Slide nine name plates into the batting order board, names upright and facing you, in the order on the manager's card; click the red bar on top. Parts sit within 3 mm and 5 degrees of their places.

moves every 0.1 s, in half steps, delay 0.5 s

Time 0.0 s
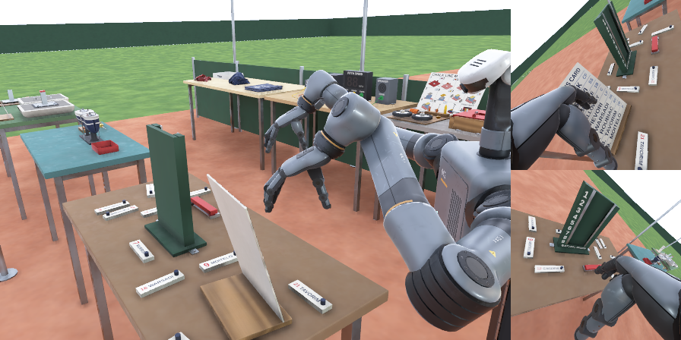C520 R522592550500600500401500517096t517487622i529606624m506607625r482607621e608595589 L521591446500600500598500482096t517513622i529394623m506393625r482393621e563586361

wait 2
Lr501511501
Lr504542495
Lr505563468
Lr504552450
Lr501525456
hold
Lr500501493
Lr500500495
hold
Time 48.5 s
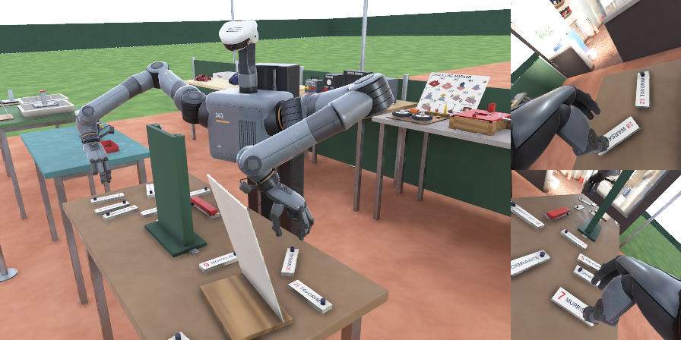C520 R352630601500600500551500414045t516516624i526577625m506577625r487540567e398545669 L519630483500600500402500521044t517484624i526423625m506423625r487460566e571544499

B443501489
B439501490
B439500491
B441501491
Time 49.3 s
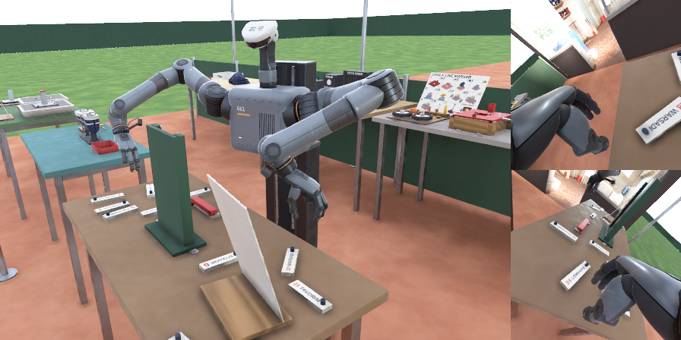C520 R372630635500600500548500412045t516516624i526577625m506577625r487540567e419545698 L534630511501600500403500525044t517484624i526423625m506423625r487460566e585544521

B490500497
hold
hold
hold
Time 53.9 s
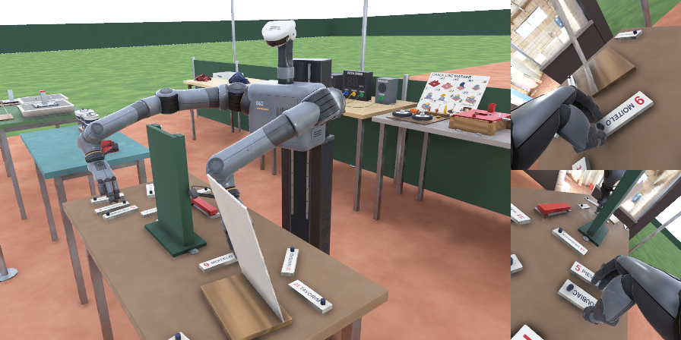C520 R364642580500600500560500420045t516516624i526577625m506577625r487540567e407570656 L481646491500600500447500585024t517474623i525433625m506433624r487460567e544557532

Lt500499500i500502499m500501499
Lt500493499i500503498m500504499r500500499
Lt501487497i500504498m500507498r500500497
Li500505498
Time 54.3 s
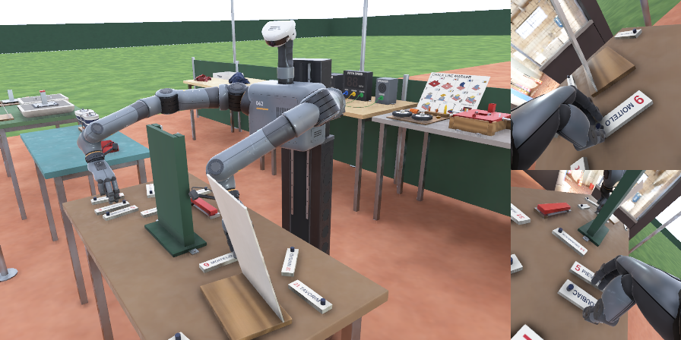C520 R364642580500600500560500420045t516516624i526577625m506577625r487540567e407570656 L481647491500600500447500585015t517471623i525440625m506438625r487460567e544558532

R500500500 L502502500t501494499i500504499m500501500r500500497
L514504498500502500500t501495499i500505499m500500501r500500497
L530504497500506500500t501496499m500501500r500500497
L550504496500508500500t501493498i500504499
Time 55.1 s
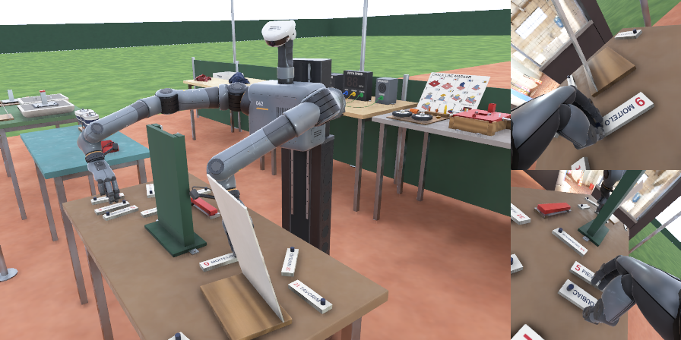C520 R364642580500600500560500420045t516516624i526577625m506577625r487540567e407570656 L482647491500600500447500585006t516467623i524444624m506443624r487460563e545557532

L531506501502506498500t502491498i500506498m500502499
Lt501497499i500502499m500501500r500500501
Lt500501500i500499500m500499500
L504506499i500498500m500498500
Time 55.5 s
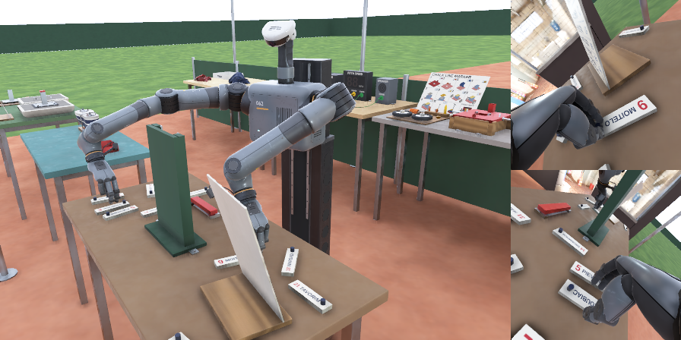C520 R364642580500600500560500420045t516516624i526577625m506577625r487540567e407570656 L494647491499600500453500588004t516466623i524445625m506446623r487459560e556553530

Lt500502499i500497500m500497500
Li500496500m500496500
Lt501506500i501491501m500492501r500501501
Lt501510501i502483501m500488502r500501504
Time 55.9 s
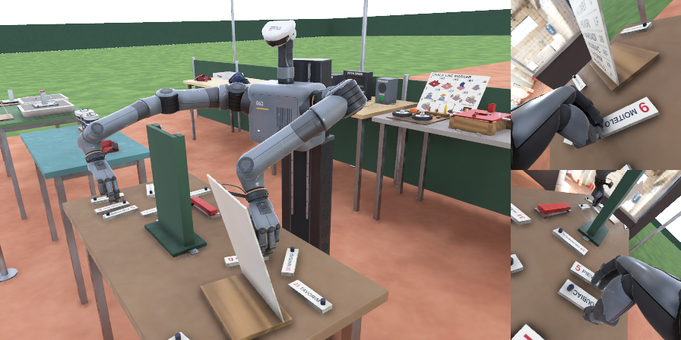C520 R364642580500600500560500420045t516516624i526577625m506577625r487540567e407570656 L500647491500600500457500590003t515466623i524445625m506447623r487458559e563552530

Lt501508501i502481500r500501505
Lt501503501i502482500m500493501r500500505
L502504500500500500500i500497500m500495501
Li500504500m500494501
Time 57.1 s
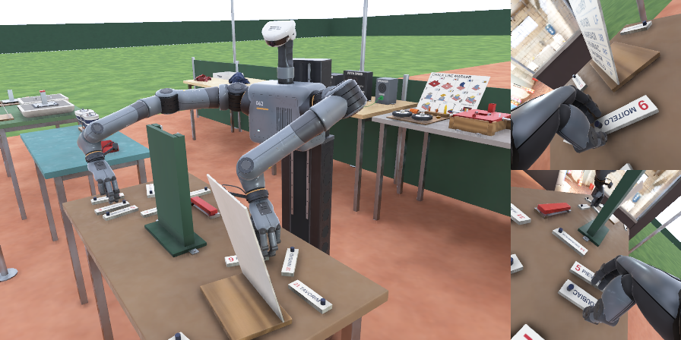C520 R364642580500600500560500420045t516516624i526577625m506577625r487540567e407570656 L500647491500600500457500590028t517476624i526430625m506432624r487460566e563552530

L502490498m500503499
L502484500
L500480500
L498476500
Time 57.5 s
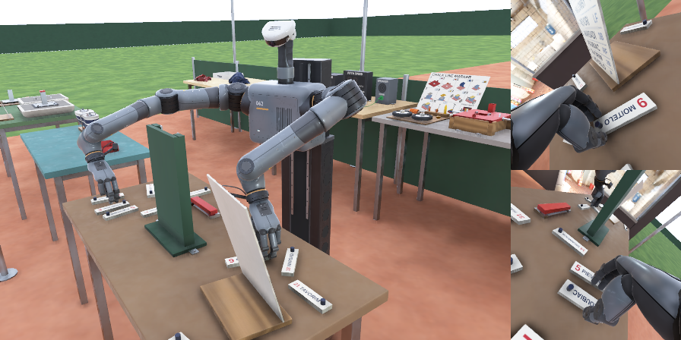C520 R364642580500600500560500420045t516516624i526577625m506577625r487540567e407570656 L500648491500600500457500590030t517476624i526431625m506427625r487460567e563552530

L498472500
L495476497t500504500i500496500m500496500
L486490490498502498500t500508500i501492500m500492500
L473502486497504496500m500493500
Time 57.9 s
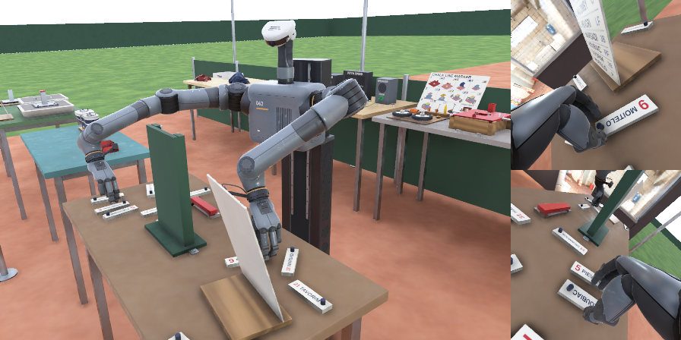C520 R364642580500600500560500420045t516516624i526577625m506577625r487540567e407570656 L501646491500600500457500590029t517476624i526431625m506430625r487460567e563551531

L461506482e458504501
L459504483500500500500e458508501
L468502489500496502500
L481504495503496504500
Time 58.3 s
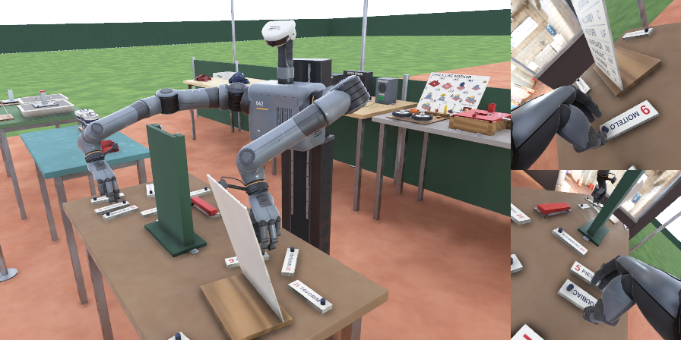C520 R364642580500600500560500420045t516516624i526577625m506577625r487540567e407570656 L500641491500600500457500590030t517476624i526430625m506430624r487460567e565549531

hold
hold
L500500500
hold
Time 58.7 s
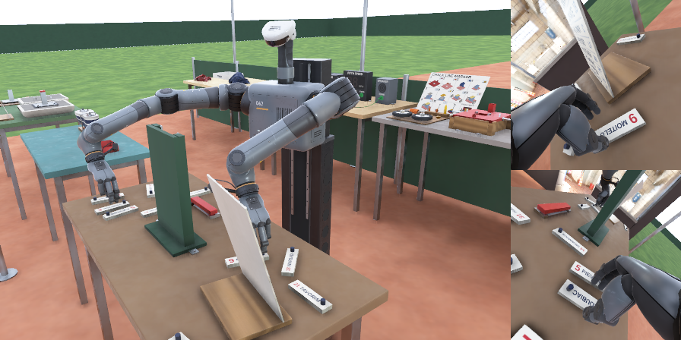C520 R364642580500600500560500420045t516516624i526577625m506577625r487540567e407570656 L493641487502600499458501591044t517483624i526423625m506423625r487460567e557551531

hold
hold
hold
L498502502498508500500
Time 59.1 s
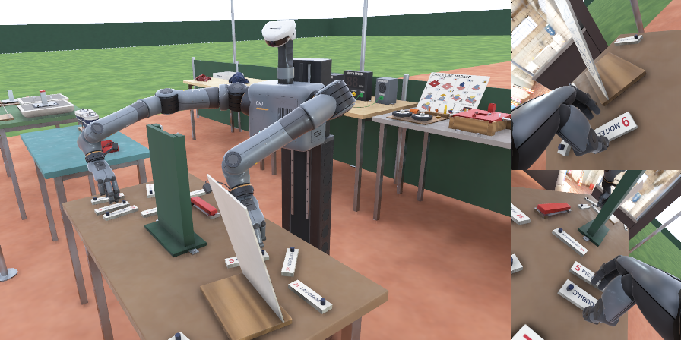C520 R364642580500600500560500420045t516516624i526577625m506577625r487540567e407570656 L490642486500600501457499590044t517483624i526423625m506423625r487460567e555552531

L497504505498514500500
L497506505500516500500
L497508505500514500500
L499516504500510500500
L500524502
L500526500
L500522500t500495500i500503500m500503500
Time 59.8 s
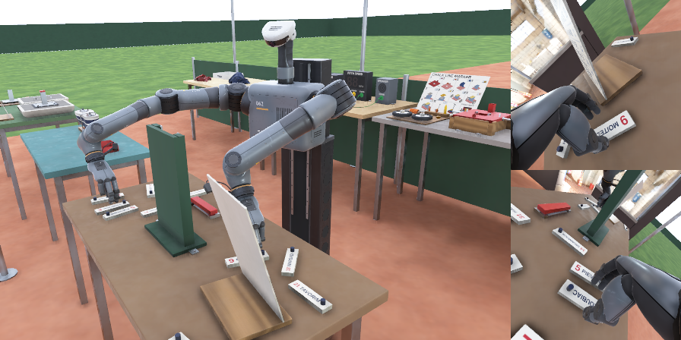C520 R364642580500600500560500420045t516516624i526577625m506577625r487540567e407570656 L489642487500600500462500592044t517483624i526423625m506423625r487460567e555552531

L500516500t500493500i499506500m500505500
L500508500m500505500
L500504502t500495500i499506500m500505500
Lt500495500i499506500m500505500
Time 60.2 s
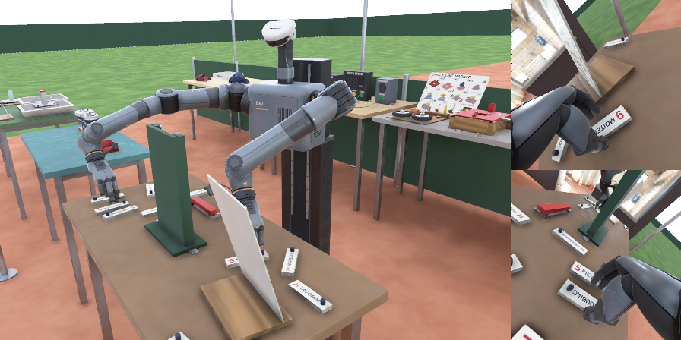C520 R364642580500600500560500420045t516516624i526577625m506577625r487540567e407570656 L489646488500600500469500595044t517483624i526423625m506423625r487460567e556553531

L500500500t500495500i499506500m500505500
Lt500499500i500502500m500501500
Lt501494498i500503499m500502499r500500499
Lt501488497i500505498m500504498r500500497
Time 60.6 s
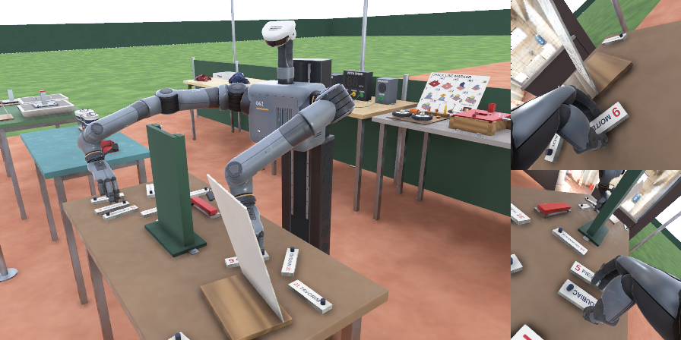C520 R364642580500600500560500420045t516516624i526577625m506577625r487540567e407570656 L489649487500600500469500595034t517478624i526428625m506427625r487460567e554555530

Lt502485496i499507498m500505498
L500498500t501487497r500500497
L500488500501496504500t501487497i499508498m500506498r500500497
L500476500501494508500r500500497
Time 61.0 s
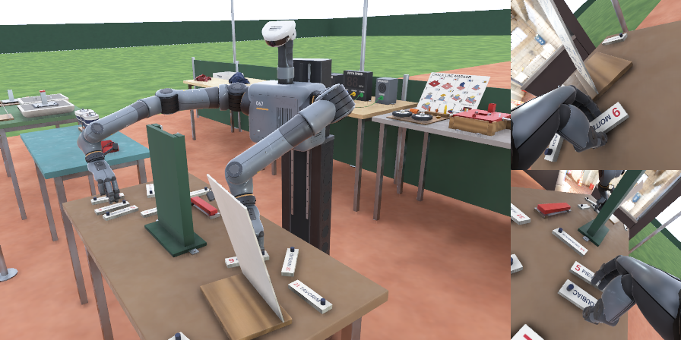C520 R364642580500600500560500420045t516516624i526577625m506577625r487540567e407570656 L489650487500600500469500595029t516477624i526431625m506430625r487460567e554555530

L498466502504490512500r500500497
L497460505507484517500
L495454507508478521500r500499497
L491448510508476525500
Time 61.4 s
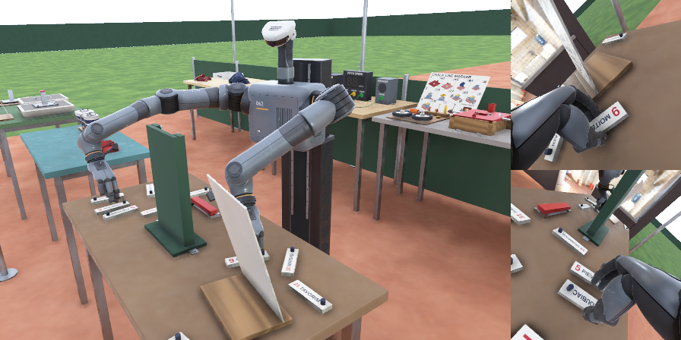C520 R364642580500600500560500420045t516516624i526577625m506577625r487540567e407570656 L489649487500600500468500595027t517475623i526431625m506431624r487460563e554555530

L490446514511476527500
L489446516511476527500t502487497r500499498
L487448518509476527500
L486450523509476527500
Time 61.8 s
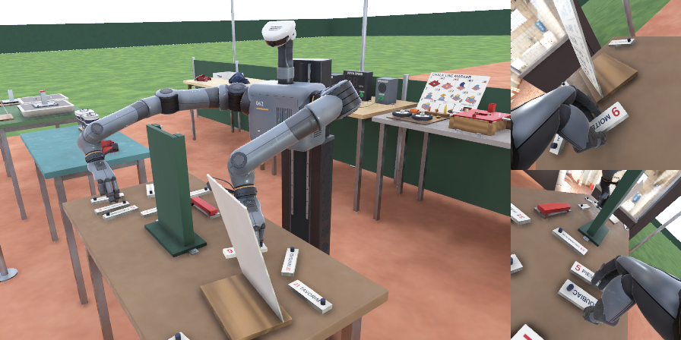C520 R364642580500600500560500420045t516516624i526577625m506577625r487540567e407570656 L488642488489599503459493591027t516475623i526431625m506431624r487460560e559552530

L484448523511476527500
L484448525511476527500
L482448527511478527500e522482509
L480448528511478527500
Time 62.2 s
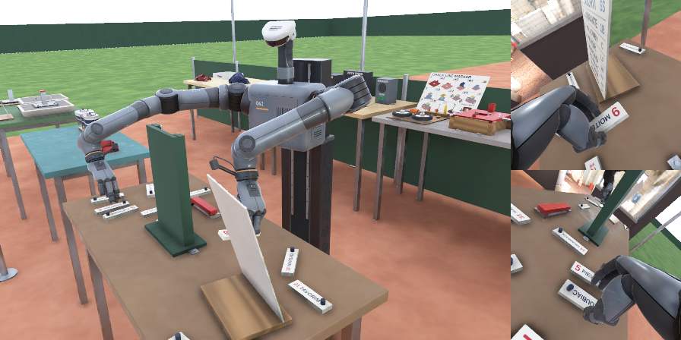C520 R364642580500600500560500420045t516516624i526577625m506577625r487540567e407570656 L485630492468594505446477581027t516475623i526431625m506431624r487458557e566549531

L481446530509476527500
L481448532509476527500
L479446534511478527500
L477446534511478527500
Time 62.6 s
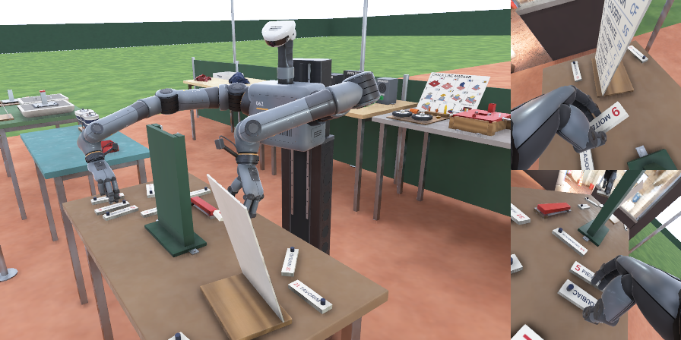C520 R364642580500600500560500420045t516516624i526577625m506577625r487540567e407570656 L480618497448585504439459568027t516475623i526431625m506431624r486458556e573546533

L476446537509476527500
L476446537509476527500
L476444538511478527500
L474446541511478527500
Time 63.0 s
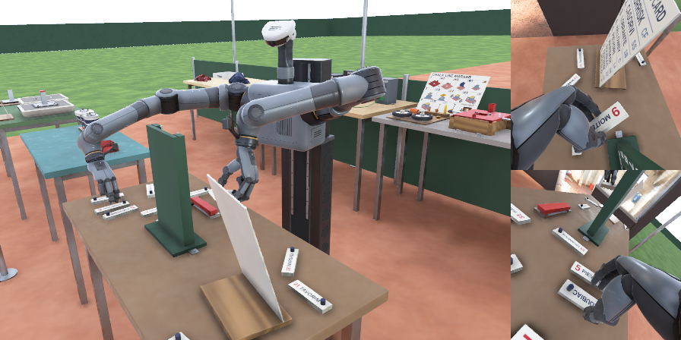C520 R364642580500600500560500420045t516516624i526577625m506577625r487540567e407570656 L475606504431572498438442554027t516475623i526431625m506431624r486458556e577543534

L472446541509478527500
L472444541509478527500e495480509
L470444541509476527500e491478508
L468446542509476529500e487480506
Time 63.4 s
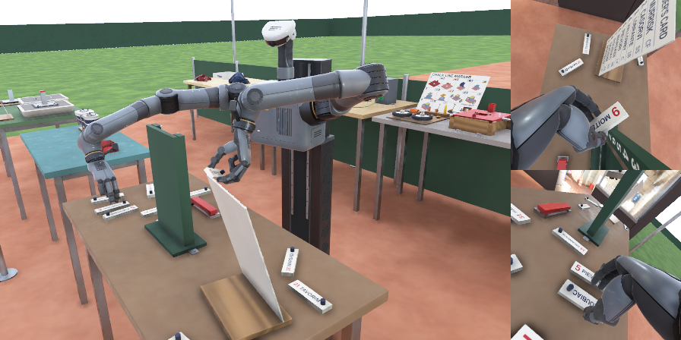C520 R364642580500600500560500420045t516516624i526577625m506577625r487540567e407570656 L470594512418557489444427538027t516475623i526431625m506431624r486458556e580541536

L466448540509478529500
L464448540509478527500
L462450539509476527500
L457454536509476527500
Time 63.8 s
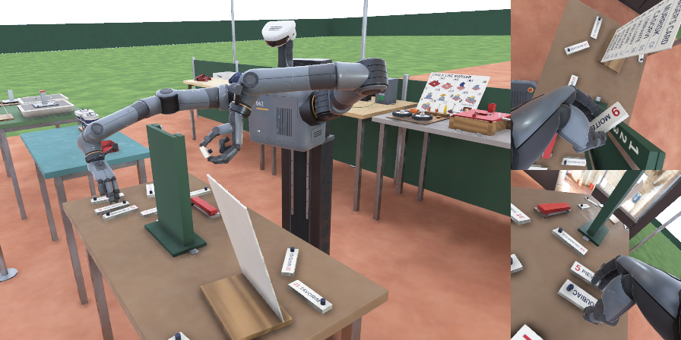C520 R364642580500600500560500420045t516516624i526577625m506577625r487540567e407570656 L463581520411540477455414524027t516475623i526431625m506431624r486458556e580537537

L454462528509476527500
L451470520509478527500
L451482510506480523500
L455494499505484519500
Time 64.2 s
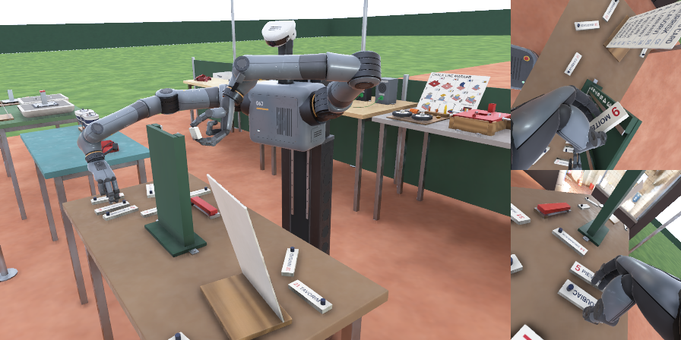C520 R364642580500600500560500420045t516516624i526577625m506577625r487540567e407570656 L455569529410522463472405512027t516475623i526431625m506431624r486458556e576533539

L466504491504488513500e464494506
L478508489503492508500
L489504494501496504500
hold
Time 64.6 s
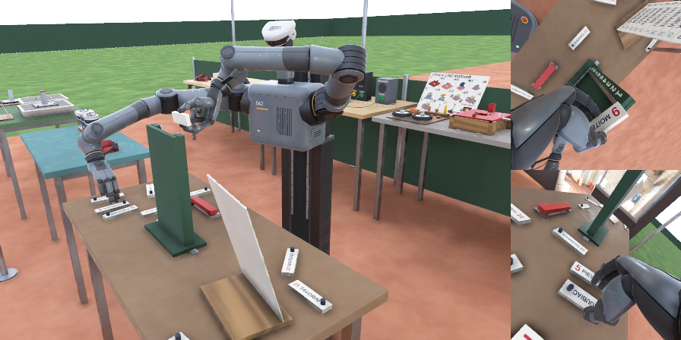C520 R364642580500600500560500420045t516516624i526577625m506577625r487540567e407570656 L445560534415507449490400503027t517475623i526431625m506431624r486458556e566529540

hold
hold
L500500500
hold
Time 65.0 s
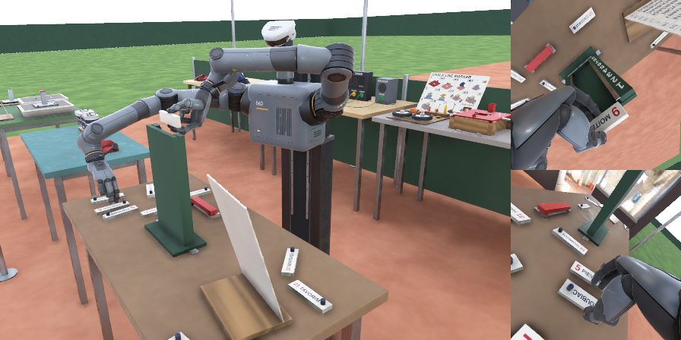C520 R364642580500600500560500420045t516516624i526577625m506577625r487540567e407570656 L438561532419501441499400500027t517475623i526431625m506431624r486458556e558528541

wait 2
L495502497
L490504491498500502500
L490504488
L490504488498502502500
L495510493
L500516500
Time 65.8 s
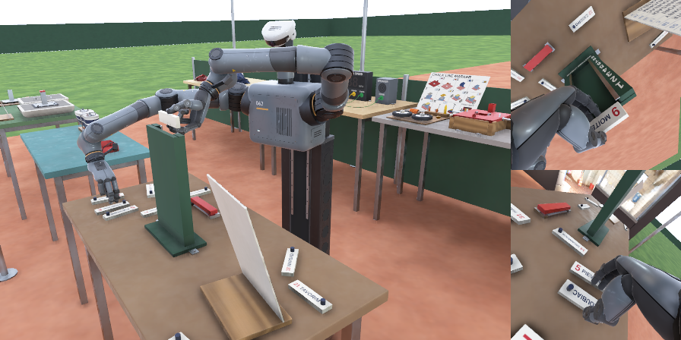C520 R364642580500600500560500420045t516516624i526577625m506577625r487540567e407570656 L438561532419500441500400500027t517475623i526431625m506431624r486458556e557528541

L500520502
L500524500
L500532500
L500544500
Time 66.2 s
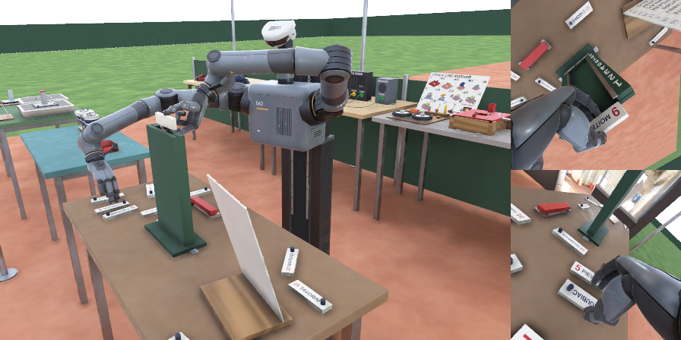C520 R364642580500600500560500420045t516516624i526577625m506577625r487540567e407570656 L435562529419499442501400501027t517475623i526431625m506431624r486458556e556529540

L500566500
L500584502e481518493
L500596502e477520494
L502600502
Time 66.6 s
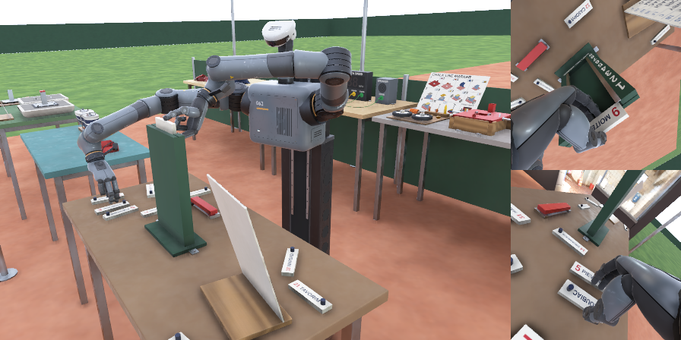C520 R364642580500600500560500420045t516516624i526577625m506577625r487540567e407570656 L435566529418498442501400501027t516475623i526431624m506431624r486458556e555530540

L502602502
L502604502
L500604502e468546491
L500602502e468548493
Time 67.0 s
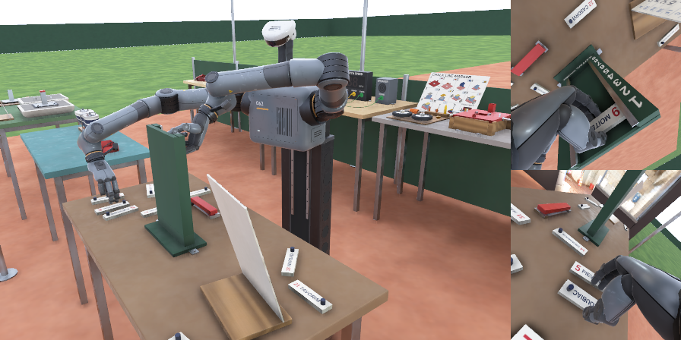C520 R364642580500600500560500420045t516516624i526577625m506577625r487540567e407570656 L435580529419498442501400502027t516475623i526431625m506431624r486458556e552534538

L503598504e472554492
L503590504e477554494
L503570504e481542497
L503546504t501490498i500505499m500504499e484528501
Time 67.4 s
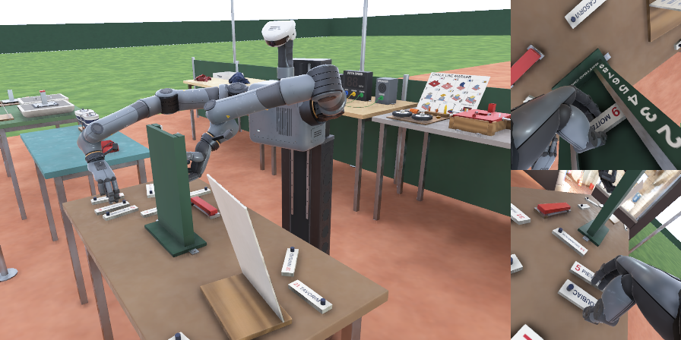C520 R364642580500600500560500420045t516516624i526577625m506577625r487540567e407570656 L435603529418498442501400502027t517475623i526431625m506431624r486458556e547543535

L503528504t500497500i500502500m500501500
L503516504t500501500i500499500m500499500
Lt500501500i500499500
Lt500501500i500498500m500498500
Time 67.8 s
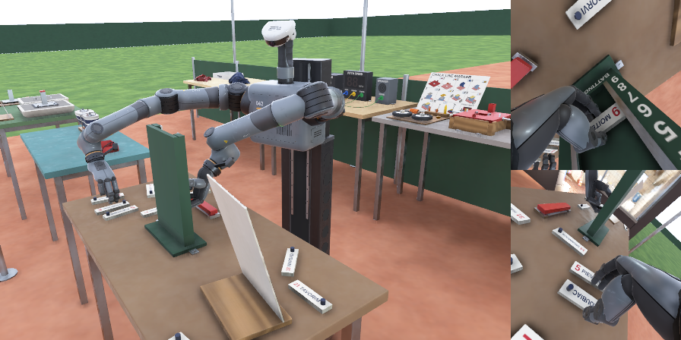C520 R364642580500600500560500420045t516516624i526577625m506577625r487540567e407570656 L435624529419498442501400502027t517475624i526431625m506431624r486458556e540554534

Lt500501500i500498500m500497500
L500500498i500498500m500497500
Lm500497500
hold
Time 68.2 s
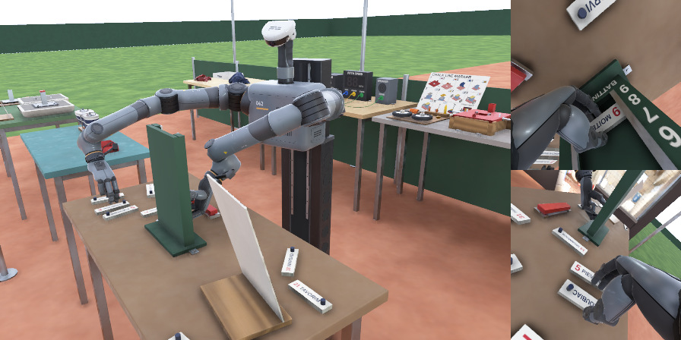C520 R364642580500600500560500420045t516516624i526577625m506577625r487540567e407570656 L435632529418498442501400502029t517476624i526431625m506431624r486458556e538559534

L502502500500498500500m500496501
L505508503
L507512505m500496501
L509512507i500501500
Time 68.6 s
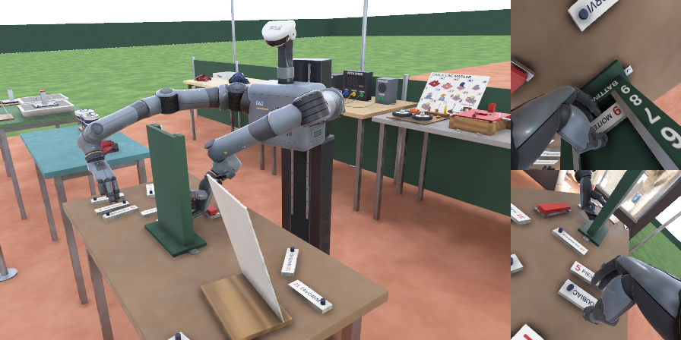C520 R364642580500600500560500420045t516516624i526577625m506577625r487540567e407570656 L435632529418498442501400502032t517478624i526428625m506430624r486458556e538559534

L514510510m500499500
L516508511
L516502510502498502500t500506500i500495500m500497500r500501504
L512498508506496501500m500497500r500502506
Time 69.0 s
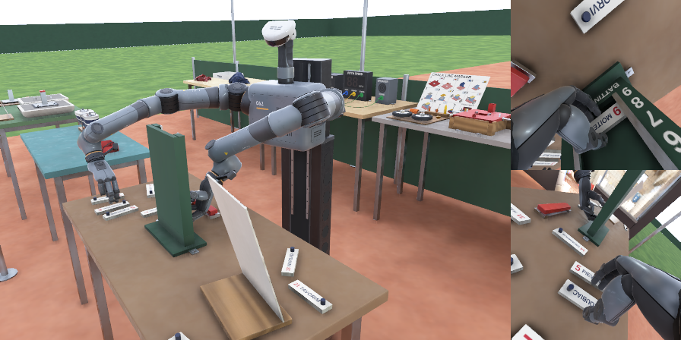C520 R364642580500600500560500420045t516516624i526577625m506577625r487540567e407570656 L436633530419498442501400502034t517478624i526427625m506427624r486458556e538559534

L509494503509494503500r500502507
L512492500513490504500r500501506
L521490492517486505500r500500504
L527488481519482507500r500500503e529486493
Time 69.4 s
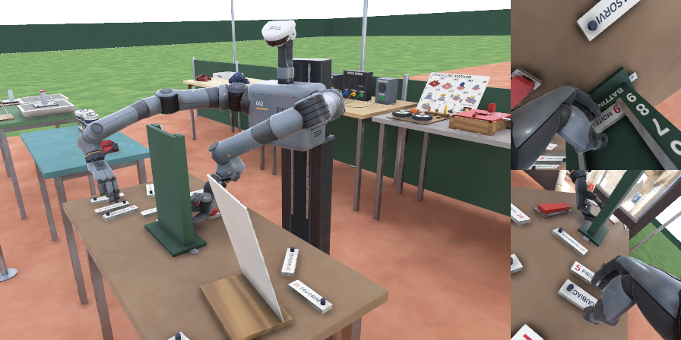C520 R364642580500600500560500420045t516516624i526577625m506577625r487540567e407570656 L439635532419498442501400502035t517478624i526428625m506426624r487458556e539561533

L536484472524480508500
L538480463526480510500
L543478454526478510500
L545478452526478512500
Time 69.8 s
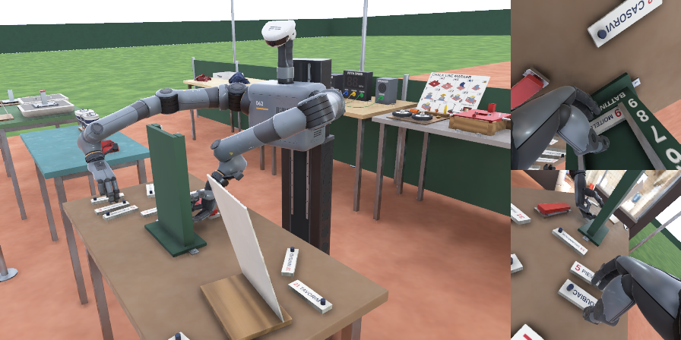C520 R364642580500600500560500420045t516516624i526577625m506577625r487540567e407570656 L442634532423501437504400493044t517484624i526423625m506423625r487460564e542561532

L546478448526478512500e568486497
L546480446526478512500e563482502
L543478444525478514500e564484506
L545478444525478514500
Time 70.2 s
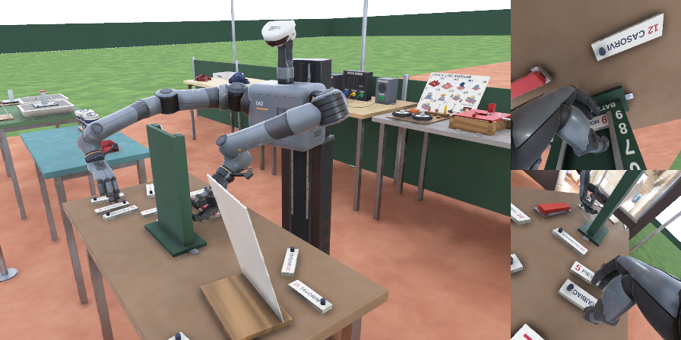C520 R364642580500600500560500420045t516516624i526577625m506577625r487540567e407570656 L451631525433509426513404477044t517484624i526423625m506423625r487460567e551558530

L547478443525478514500
L545480444523478514500
L545480444523476514500
L543482444523476514500e545492513
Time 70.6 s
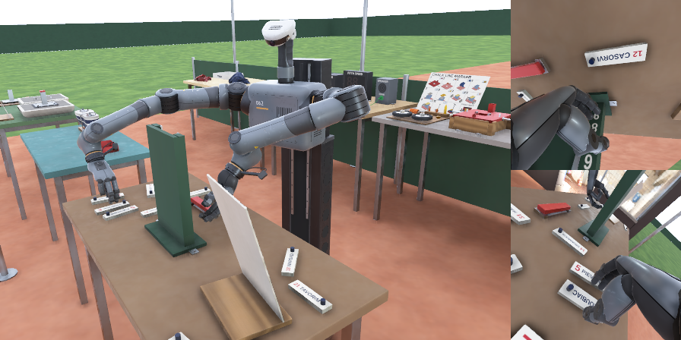C520 R364642580500600500560500420045t516516624i526577625m506577625r487540567e407570656 L461627513445519419527412461044t517484624i526423625m506423625r487460567e566555530

L545484444523476514500e541492513
L544482446523476516500
L544484448523476516500
L542484448521476515500
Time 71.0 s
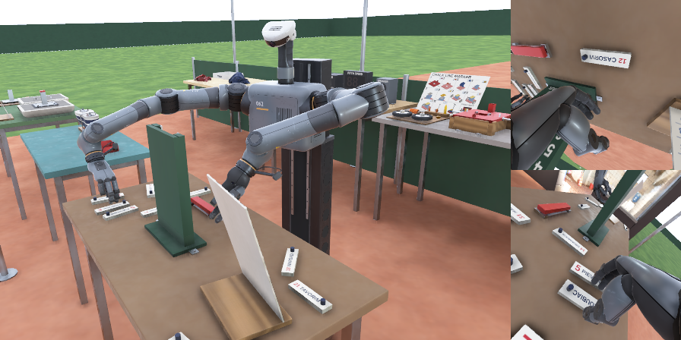C520 R364642580500600500560500420045t516516624i526577625m506577625r487540567e407570656 L472622501457529415545425452044t517484624i526423625m506423625r487460567e579554532

L540486451521476515500
L542488450521474515500
L541490453521476515500
L539490453521476515500
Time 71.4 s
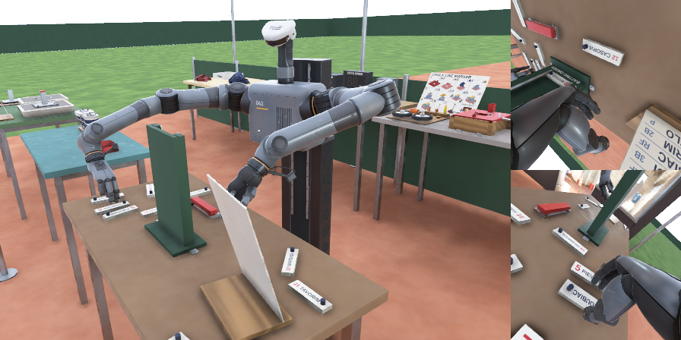C520 R364642580500600500560500420045t516516624i526577625m506577625r487540567e407570656 L482619489468540414562441449044t517484624i526423625m506423625r487460567e589553535

L539490455519474515500
L537492457519472515500
L536494460521472515500
L536494462520474513500
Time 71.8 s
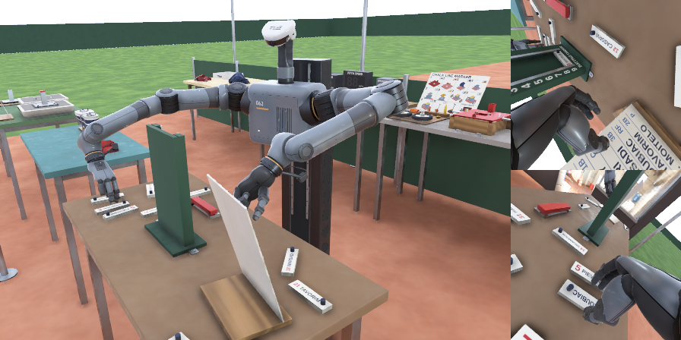C520 R364642580500600500560500420045t516516624i526577625m506577625r487540567e407570656 L492616478479551417578457454044t517484624i526423625m506423625r487460567e595554537

L536496463520474513500
L535498464520472513500
L533500466520472513500
L531502468520474513500
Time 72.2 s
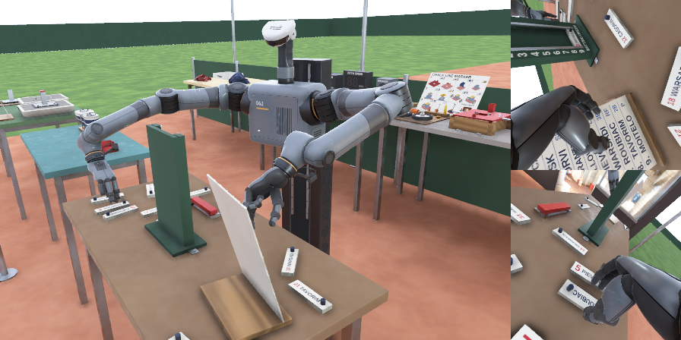C520 R364642580500600500560500420045t516516624i526577625m506577625r487540567e407570656 L501615469489562422590473466044t517484624i526423625m506423625r487460567e599555539

L532504470520474511500
L530506473522472511500
L528510475522472511500
L528512475522472511500
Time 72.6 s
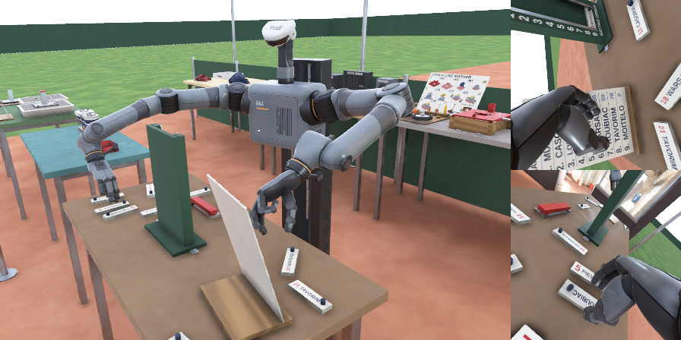C520 R364642580500600500560500420045t516516624i526577625m506577625r487540567e407570656 L509614461497573432598487482044t517484624i526423625m506423625r487460567e600556540

L527516477522472511500
L525518480522474509500
L523522482522474509500
L521526482522474509500
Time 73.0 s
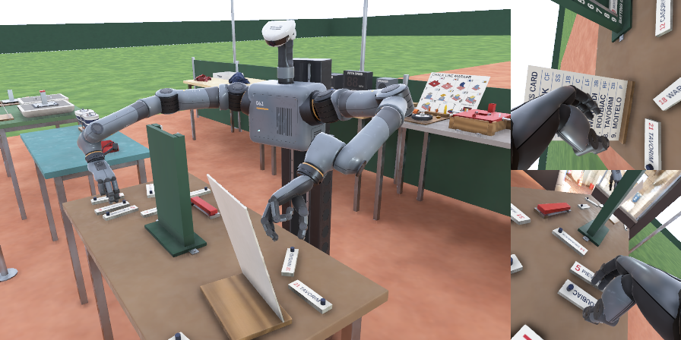C520 R364642580500600500560500420045t516516624i526577625m506577625r487540567e407570656 L516616455503584445600498502044t517484624i526423625m506423625r487460567e600557539

L520530485524474508500
L518536489524474508500e484510490
L517542491524474508500e482514489
L515548491524474510500e482520489
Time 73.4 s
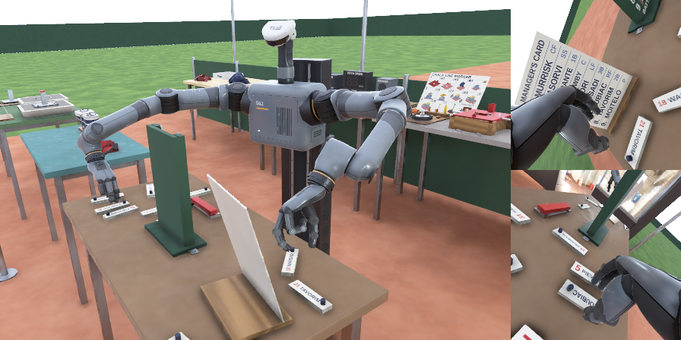C520 R364642580500600500560500420045t516516624i526577625m506577625r487540567e407570656 L522620450506592461597503522044t517484624i526423625m506423625r487460567e598559538

L513552494522478509500
L507548495519482505500
L504540497515486504500
L502530500509490505500
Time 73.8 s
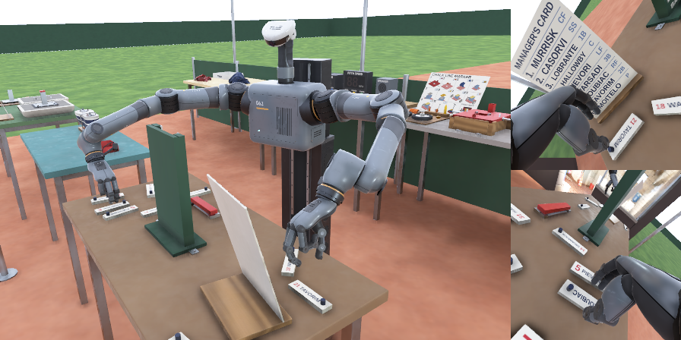C520 R364642580500600500560500420045t516516624i526577625m506577625r487540567e407570656 L526627448505598480591504542044t517484624i526423625m506423625r487460567e595561536

L502520500
hold
L500500500500500500500
hold
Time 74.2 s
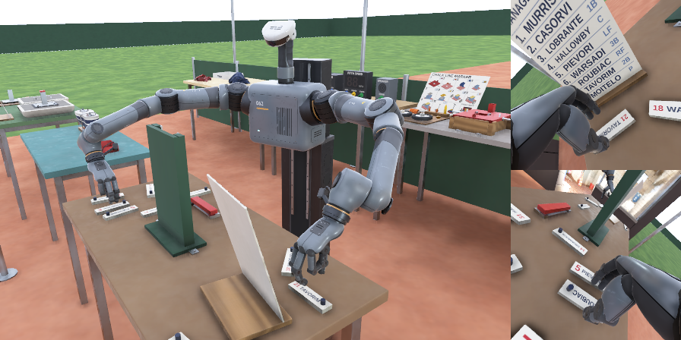C520 R364642580500600500560500420045t516516624i526577625m506577625r487540567e407570656 L528638447501600497583501556044t517484624i526423625m506423625r487460567e591566534

hold
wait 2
L497516496500502500500
L495532495500504498500
L495536497
